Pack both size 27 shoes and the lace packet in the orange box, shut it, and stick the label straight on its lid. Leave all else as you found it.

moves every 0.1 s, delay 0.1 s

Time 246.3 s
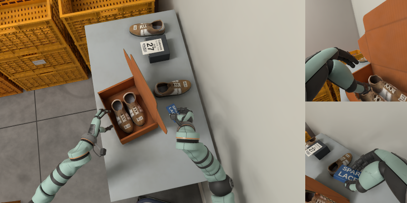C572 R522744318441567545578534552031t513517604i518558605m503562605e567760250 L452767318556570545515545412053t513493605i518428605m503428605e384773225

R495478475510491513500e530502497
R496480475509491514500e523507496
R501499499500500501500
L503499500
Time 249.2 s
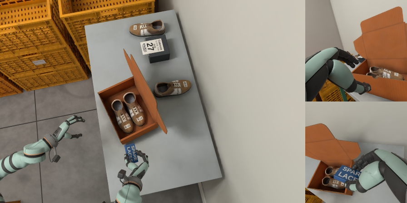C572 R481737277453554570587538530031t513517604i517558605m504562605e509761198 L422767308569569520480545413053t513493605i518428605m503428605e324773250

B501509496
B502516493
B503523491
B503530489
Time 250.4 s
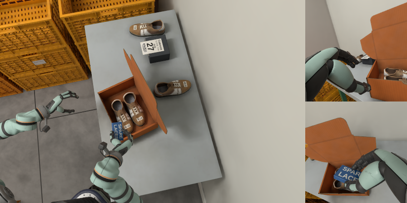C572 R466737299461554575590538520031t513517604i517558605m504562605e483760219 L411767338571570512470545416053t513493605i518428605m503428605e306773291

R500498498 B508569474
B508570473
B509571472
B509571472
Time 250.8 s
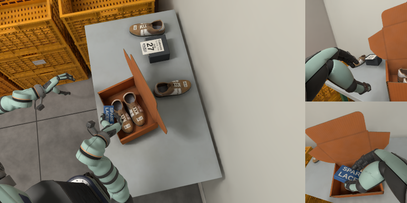C572 R457737316467554578592538512031t513517604i517558605m504562605e468761234 L405767359572570506463545419053t513493605i518428605m503428605e297773321

B508571473
B508570473
B508569473
B508566474
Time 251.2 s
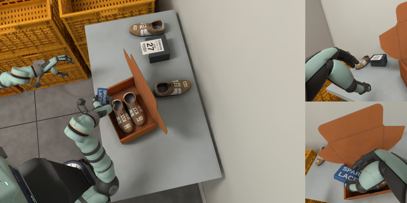C572 R449737334474554580592538504031t513517604i517558605m504562605e453761252 L401767381572570500456545422053t513493605i518428605m503428605e290773353

B508563475
B507560477
B506557478
B506553480
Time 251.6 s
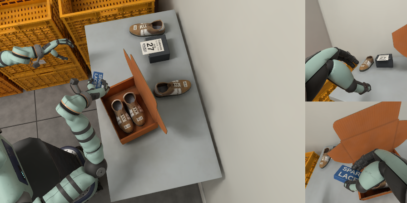C572 R443737352480554582592538497031t513517604i517558605m504562605e441761268 L399767402572570495450545426053t513493605i518428605m503428605e287773382

B505547482
B505542484
B504536485
B503531488
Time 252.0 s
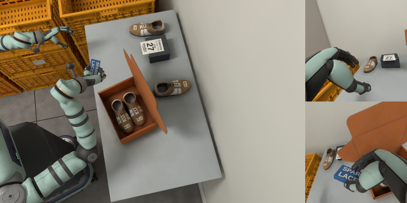C572 R439737365485554583592538492031t513517604i517558605m504562605e432761282 L398767418571570490446545429053t513493605i518428605m503428605e285773404

B502525491
B502518493
B501511495
hold
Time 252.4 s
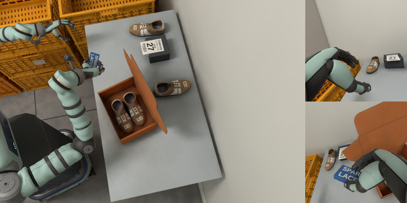C572 R438737372488554583592538489031t513517604i517558605m504562605e428761289 L398767426571570488444545430053t513493605i518428605m503428605e285773415

hold
hold
hold
hold
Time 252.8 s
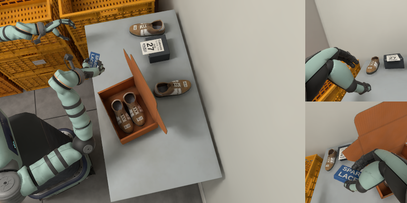C572 R438737371488554583592538489031t513517604i517558605m504562605e428761290 L399767426571570488444545431053t513493605i518428605m503428605e285773417

R505499497499499498500e505497493
R512501492497497496500e509498488
R519511486495495495500
R525522483494494493500
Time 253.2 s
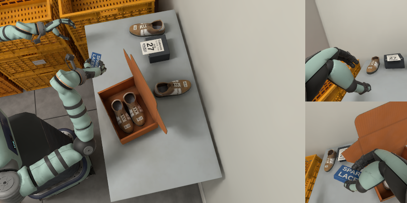C572 R440737371488556582593535490031t513517604i517558605m504562605e430760287 L399767427571570488444545431053t513493605i518428605m503428605e284773416

R528529481492494491500
R527534480491495491500
R522537477490498492500t500509499i500498500
R516538474488501492500t500510499i500497500m500493498
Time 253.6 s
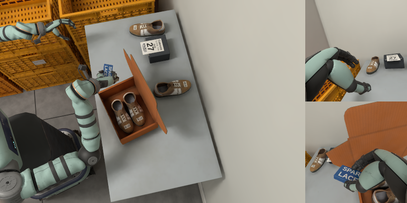C572 R453751363488567574597523495031t513517604i517558605m504562605e433768277 L399767426571570488444545431053t513493605i518428605m503428605e284773416

R510536472486504494500
R506534471485506495500t500510498
R509532471484506495500
R515531472484505494500
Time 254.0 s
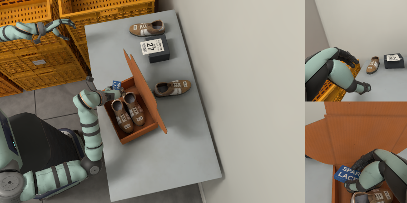C572 R458768351499581559599511487031t513517605i517558605m503562605e434775269 L399767426571570488444545431053t513493605i518428605m503428605e284773416

R515533477486502495500
R512536484490501497500t500506499i500499499m500494498
R507534492495500498500
R502530497498500499500
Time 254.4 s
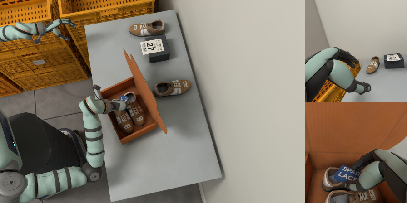C572 R465784341507591542598500482031t513517604i517558605m503562605e434780262 L399767426571570488444545431053t513493605i518428605m503428605e284773416

R499525498
R499519499t500505499i500499500m500496499
R499510499t500502500m500499500
Rt500499500i500501500m500501500
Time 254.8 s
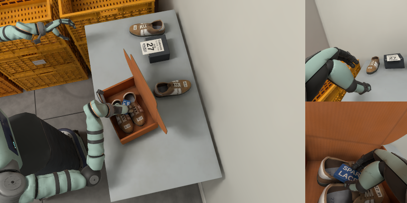C572 R466795341509591540598499482032t513516604i517558605m503562605e432785258 L399767426571570488444545431053t513493605i518428605m503428605e284773416

Ri500502500m500501500
Rt500498500i500503500m500502500
Rt500498500m500502500
Rt500495500i500509501m500506500
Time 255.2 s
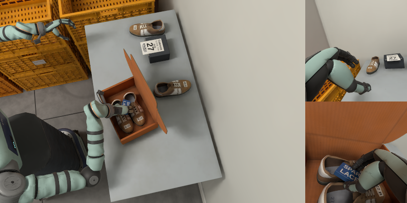C572 R466797341509591540598499482035t513514605i518559604m503564605e432786258 L399767426571570488444545431053t513493605i518428605m503428605e285773416

Rt500495500i500510501
Ri500507500
Ri500503500
hold
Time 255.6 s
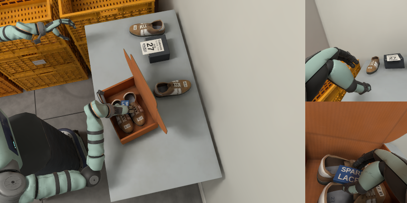C572 R466797341508591540598499482047t513509605i518569605m503570605e432786258 L399767426571570488444545431053t513493605i518428605m503428605e284773416

hold
hold
R498478495502497502500e506490498 L515491485501502496500t500496500i500505500m500505500
R495460490504494504500t500504500i500497500m501497500e509484494 L531484472503504492500
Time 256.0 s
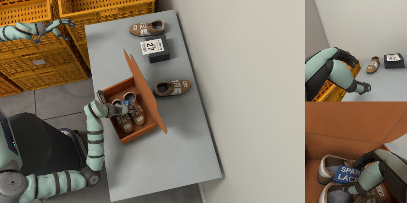C572 R466797341508591540598499482049t513509605i518570605m503570605e432786258 L399767426571570488444545431053t513493605i518428605m503428605e284773416

R492465482506490505500t500509500i500492500m501491500 L537481468503505491500t500496500i500505500m500505500
R489479475507487506500t500502500i500497500m500496500 L537480467503505490500t500501500i500501500m500501500
R489486470509485506500t500506500i500497500 L536480467504505490500t500493499i500505499m500503499
R491487469510485505500t500501500i500498500m500498500 L535479467504505491500t500499500i500501500m500502500
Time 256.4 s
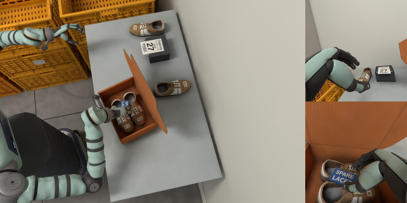C572 R462784334496588548600507496038t513514605i518564605m504564605e434782250 L414760414578561486446555436044t513490605i518433605m503433605e302780419

R493487471511485503500t500504500i500495500m500495500 L535478467504504492500t500496500i500503500m500502500
R492489474512486501500t500504500i500495500m500495500 L534477468504503492500t499500500i500499500
R488496480514488499500t500505500i500496500m500496500e479526475 L533475468504501492500
R484504487515489498500t500503499m500499499 L532474468504500493500i500499500m500499500
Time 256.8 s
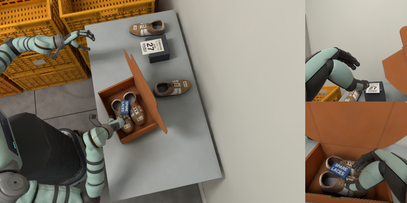C572 R458778322480578559598510520031t513517605i518560605m503561605e431787233 L430751400584552485450565443038t513486605i517436605m503435605e324785416

R483514493514490497500t500507498i500495499m500497499 L531473468505500494500
R486520497512492497500t500501500i500499500m500499500 L531473468505499495500
R491513499507496498500t500503500i500497499m500498500 L531474468504498497500
R496504499t499498501i500502501m500500501 L531474468504498498500e547484478
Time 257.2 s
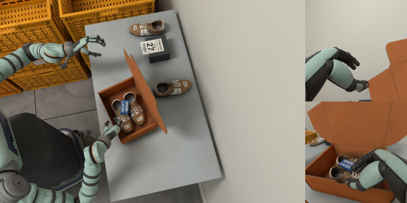C572 R452784319473566570594501535022t513523604i518556605m503558605e418801227 L445740387589545489456573448040t512487604i518435605m503434605e347785408

Ri500502500 L532475468504497500500e545480477
L532477467504497501500e543478473
Rt500499500 L533479467503497503500e540476469
R499498500 L534480467502496504500e538473467
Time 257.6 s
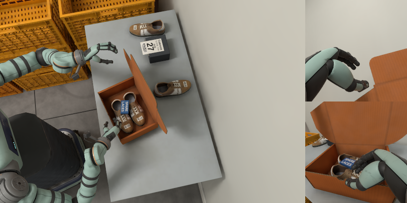C572 R451785319473565571593500536024t513521604i518558605m503558606e416803226 L461730373589545495458577451040t512487604i518435605m503434605e367777398

L534482466502496505500e535470465
L535484467502496506500e531467463
L536485467501496507500e527464460
L535489468500496508500e523462459
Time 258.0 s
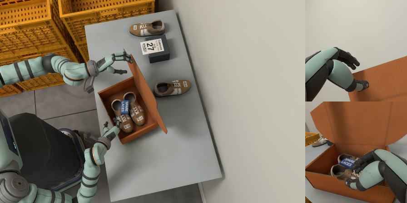C572 R451785319473565571593500536025t513521604i518558605m503558606e416803226 L477722358585552502455575451040t512487604i518435605m503434605e383764382

L529496473500497507500
L521501481500498505500
L511502492
L502501500
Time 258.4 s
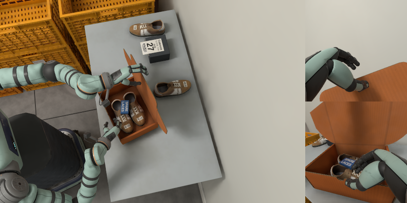C572 R451785319473565571593500536025t513521604i518558605m503558606e416803226 L490720345579561507450570449040t512487604i518435605m503434605e391750366

L498499502500500500500
hold
hold
hold
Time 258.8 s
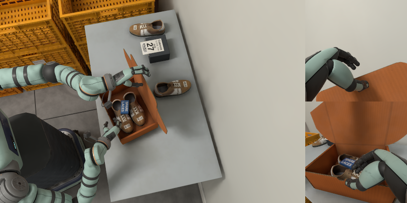C572 R451785319473565571593500536025t513521604i518558605m503558606e416803226 L491721345579561507450570449040t512487604i518435605m503434605e391750365

L498499502
R498498502 L498499503
hold
hold
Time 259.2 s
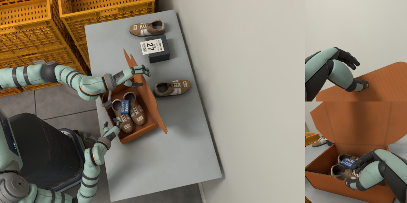C572 R451785319473565571593500536025t513521604i518558605m503558606e416803226 L491721345579561507450570449040t512487604i518435605m503434605e391750366

hold
R500507499t500503500i500498500m500496499 L499514500502497495500t500498500i500502500m500503500
R500515499t500505500i500496500m500494499 L499527499504495490500t501496500m500501500
R500518500 L497521497505494486500t501487498i500508499m500504499
